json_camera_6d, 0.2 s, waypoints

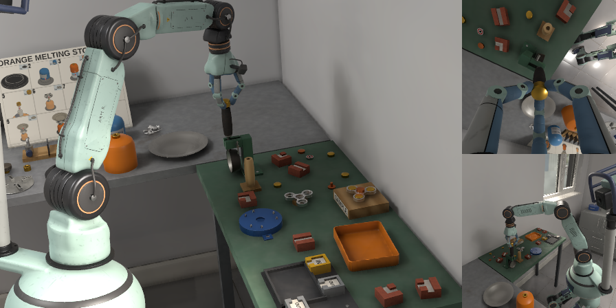R -17 -148 2167, 9 89 44, -98 16 -14, 21, tips 0 -18 145, 18 9 146, -14 9 145. Base. Camera 1050, -9 -89 -44
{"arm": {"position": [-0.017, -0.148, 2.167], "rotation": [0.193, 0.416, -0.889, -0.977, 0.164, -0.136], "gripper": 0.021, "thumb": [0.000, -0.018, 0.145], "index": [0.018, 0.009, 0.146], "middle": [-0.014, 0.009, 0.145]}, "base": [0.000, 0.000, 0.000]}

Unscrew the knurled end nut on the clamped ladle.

{"arm": {"position": [-0.018, -0.150, 2.166], "rotation": [0.518, 0.335, -0.787, -0.851, 0.298, -0.433], "gripper": 0.006, "thumb": [0.000, 0.000, 0.136], "index": [-0.005, -0.005, 0.130], "middle": [0.008, -0.002, 0.131]}, "base": [0.000, 0.000, 0.000]}
